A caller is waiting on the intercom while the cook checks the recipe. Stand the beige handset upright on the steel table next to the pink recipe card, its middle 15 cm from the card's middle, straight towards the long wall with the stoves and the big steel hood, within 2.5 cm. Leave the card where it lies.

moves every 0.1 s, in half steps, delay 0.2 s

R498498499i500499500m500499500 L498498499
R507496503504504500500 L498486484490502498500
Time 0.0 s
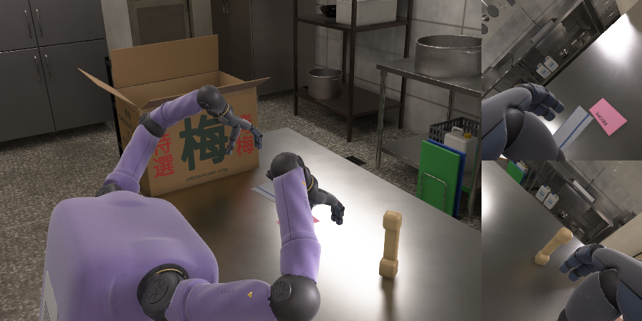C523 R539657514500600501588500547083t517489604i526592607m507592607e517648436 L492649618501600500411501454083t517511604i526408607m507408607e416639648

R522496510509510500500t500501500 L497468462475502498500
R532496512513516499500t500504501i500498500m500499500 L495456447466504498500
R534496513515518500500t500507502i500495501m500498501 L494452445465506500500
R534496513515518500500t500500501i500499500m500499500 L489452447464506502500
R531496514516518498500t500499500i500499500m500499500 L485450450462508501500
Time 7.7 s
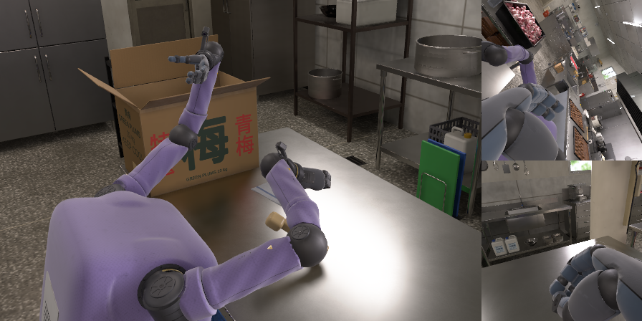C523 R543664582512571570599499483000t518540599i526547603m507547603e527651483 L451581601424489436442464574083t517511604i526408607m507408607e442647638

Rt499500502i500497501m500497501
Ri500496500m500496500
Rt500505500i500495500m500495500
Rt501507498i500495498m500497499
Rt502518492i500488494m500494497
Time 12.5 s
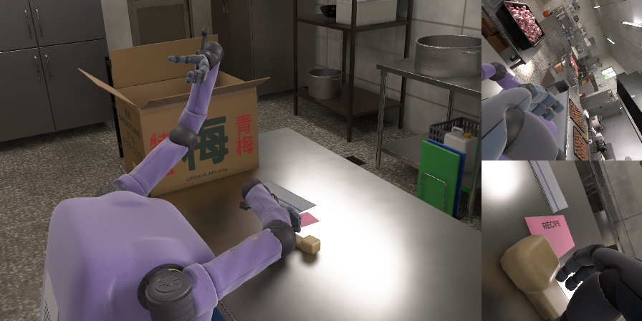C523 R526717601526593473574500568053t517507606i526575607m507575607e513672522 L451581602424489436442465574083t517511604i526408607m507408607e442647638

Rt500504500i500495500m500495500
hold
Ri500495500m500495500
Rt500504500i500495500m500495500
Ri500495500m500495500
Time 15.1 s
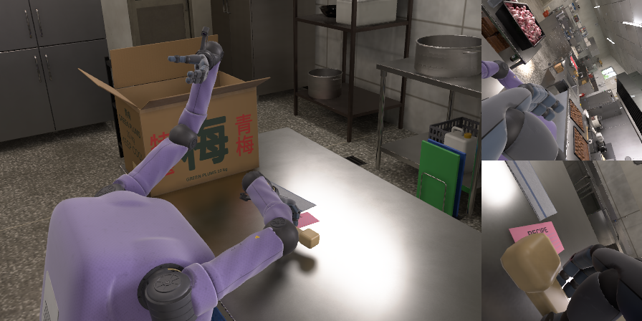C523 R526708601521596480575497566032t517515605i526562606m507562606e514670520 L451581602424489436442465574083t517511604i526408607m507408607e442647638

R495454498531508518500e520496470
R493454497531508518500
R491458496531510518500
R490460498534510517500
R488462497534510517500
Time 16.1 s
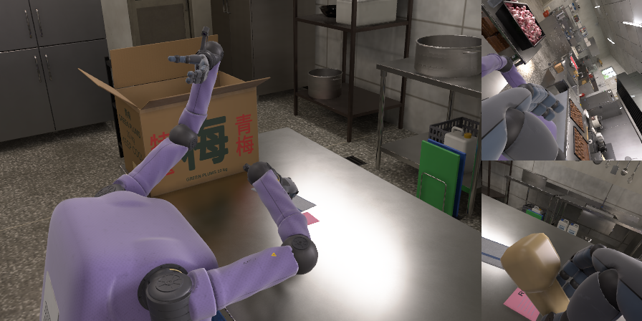C523 R520686602490591539588489547032t517515605i526562606m507562606e524672505 L451581601424489436442464574083t517511604i526408607m507408607e442647638

R475470502532508516500
R472474503531510518500
R470478504533510519500
R464484506534508517500
R460498506532508516500
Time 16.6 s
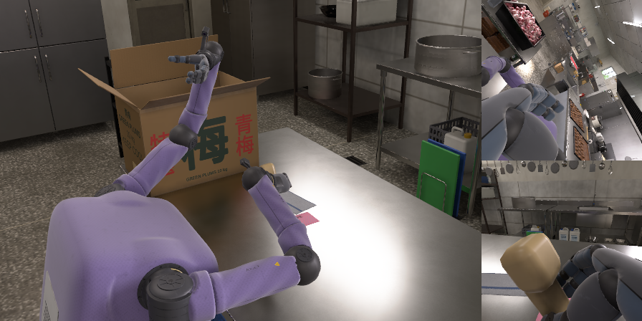C523 R514678604482573566593492535032t517515605i526562606m507562606e526678502 L451581601424489436442464574083t517511604i526408607m507408607e442647638

R459508508532510516500e491550509
R464524508532510516500e489560506
R469538506531508518500e485574500
R479542502523506512500e485566495
R489538500513504506500e490548493
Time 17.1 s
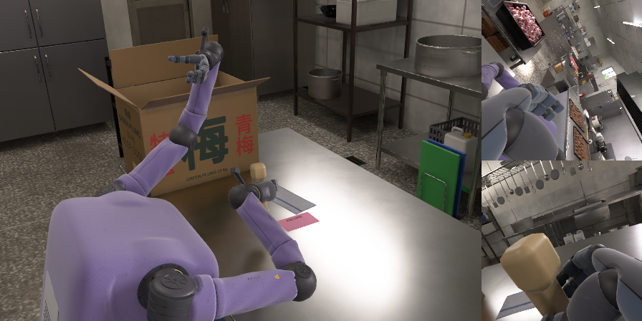C523 R504681607479546586597498525032t517515605i526562606m507562606e524691504 L451581601424489436442464574083t517511604i526408607m507408607e442647638

R494522499505502502500e494526495
hold
hold
R499498497
hold
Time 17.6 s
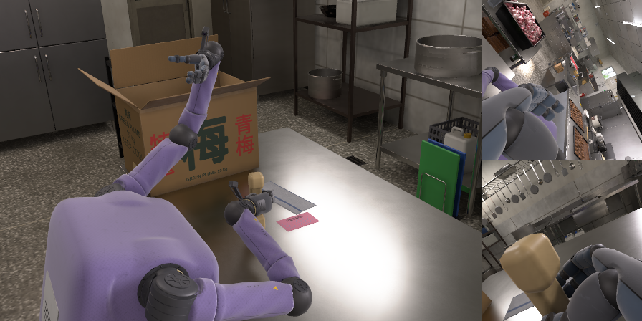C523 R502688608479537590597500523032t517515605i526562606m507562606e521702503 L451581601424489436442464574083t517511604i526408607m507408607e442647638

hold
Re507488494
Re517466492
Re520448489
Re518442488
R499496497e515442491
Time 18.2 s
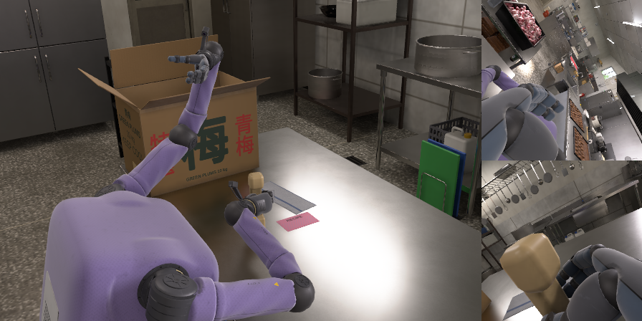C523 R502688608479537590597500523032t517515605i526562606m507562606e523698503 L451581601424489436442465574083t517511604i526408607m507408607e442647638

Re512444492
R499498497e510446493
Re504464495
hold
R499498497
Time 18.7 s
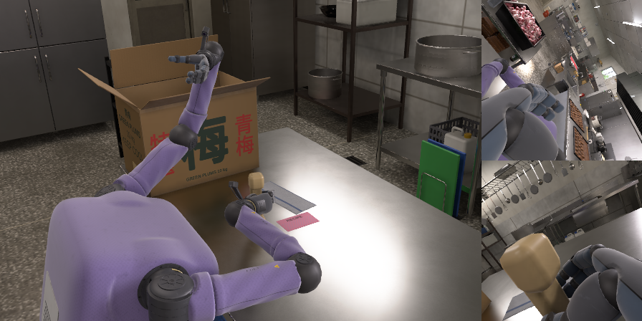C523 R502688608479537590597500523032t517515605i526562606m507562606e526683501 L451581601424489436442464574083t517511604i526408607m507408607e442647638

hold
hold
R499508497
R498518499e498530499
R498520499e498538499
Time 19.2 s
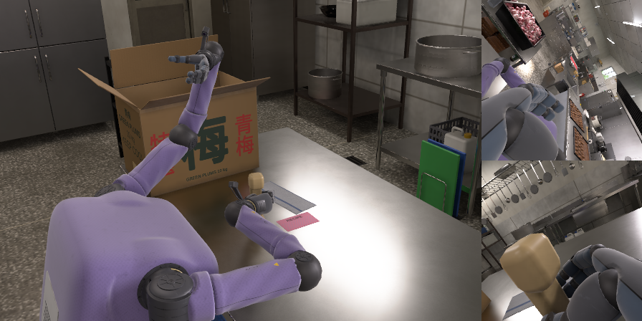C523 R502688608479537590597500523032t517515605i526562606m507562606e526681500 L451581601424489436442464574083t517511604i526408607m507408607e442647638

R499514497e498532499
R497508497
hold
hold
hold
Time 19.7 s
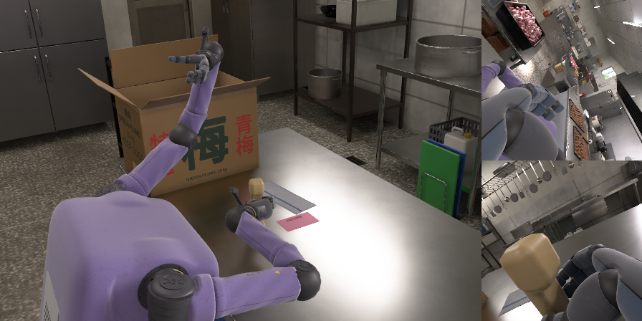C523 R502693608479537590597500523032t517515605i526562606m507562606e526688500 L451581601424489436442464574083t517511604i526408607m507408607e442647638

Rt501524494i500483494m500490497
Rt500508499i500494498m500497499
Rt500499500i500501500m500501500
Rt500497500i500503500m500503500
Rt500496500i500505500m500505500
Rt500491500i500511500m500512500
Rt500493500i500509500m500509500
Rt500496500i500505500m500505500
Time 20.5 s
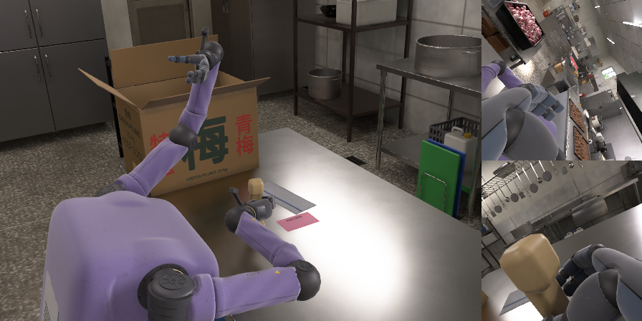C523 R502693608479537590597500523039t517512606i526566607m507566607e526688501 L451581601424489436442464574083t517511604i526408607m507408607e442647638

Rt500500499
Rt500501500
R500498496t500495500i500506500m500506500
R503496484t500491500i500510500m500510500e502518486
R506496468t500496500i500505500m500505500e506530472
R511494450t500492500i500508500m500508500e511522457
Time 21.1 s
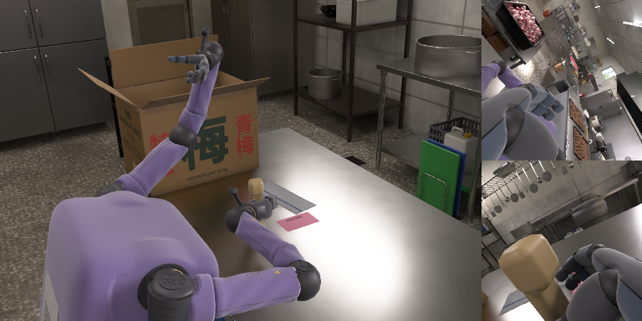C523 R503693608479537590597500523058t517504606i526576607m507576607e526688500 L451581601424489436442464574083t517511604i526408607m507408607e442647638

R514492438e517508442
R516486424t500492499i500508500m500508500e519498428
R518482416t500495499i500506500m500506500e518492416
R519476412t500495499i500506500m500506500e514486410
R518474416e509484410
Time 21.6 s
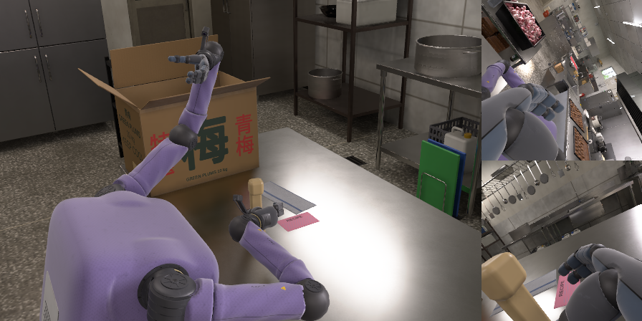C523 R506691592479537590597500522079t517493605i526588607m507588607e529691487 L451581601424489436442464574083t517511604i526408607m507408607e442647638

R516476430e506484424
R512478448
R506486472
R500494491
hold
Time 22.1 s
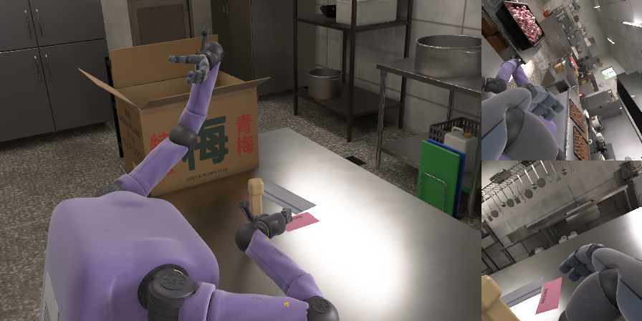C523 R511685573479537590597500522083t516489604i526592607m507592607e531687466 L451581601424489436442464574083t517511604i526408607m507408607e442647638

hold
hold
hold
hold
hold
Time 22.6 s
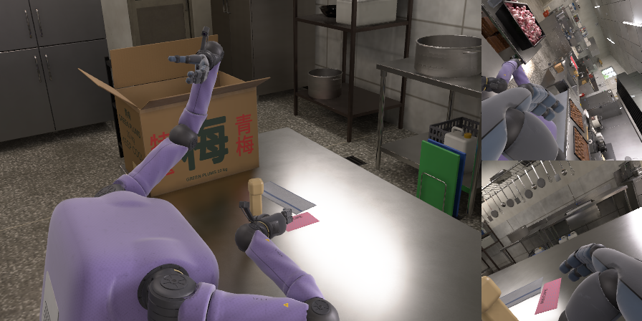C523 R511685573479537590597500523083t516489604i526592607m507592607e531687465 L451581601424489436442464574083t517511604i526408607m507408607e442647638

hold
hold
hold
hold
hold
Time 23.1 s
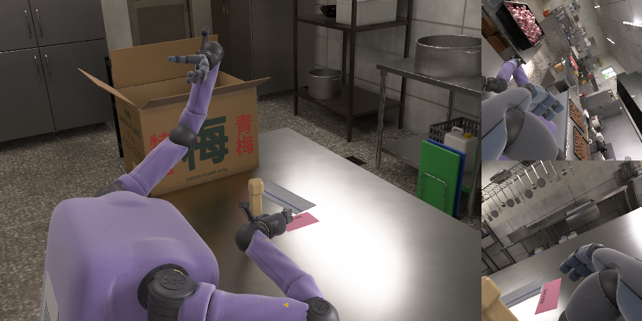C523 R511685573479537590597500523083t516489604i526592607m507592607e531687465 L451581601424489436442464574083t517511604i526408607m507408607e442647638

hold
hold
hold
hold
hold
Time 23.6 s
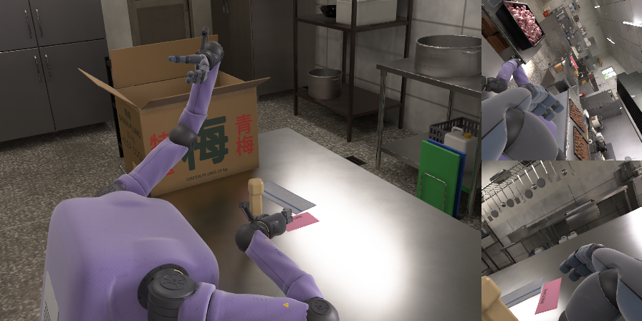C523 R511685573479537590597500523083t516489604i526592607m507592607e531687465 L451581601424489436442464574083t517511604i526408607m507408607e442647638

hold
hold
hold
hold
hold
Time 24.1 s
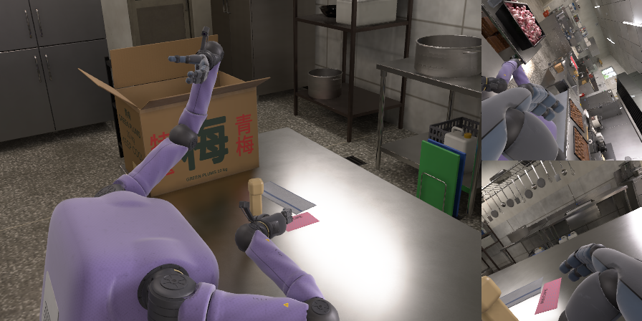C523 R511685573479537590597500523083t516489604i526592607m507592607e531687465 L451581601424489436442464574083t517511604i526408607m507408607e442647638

done
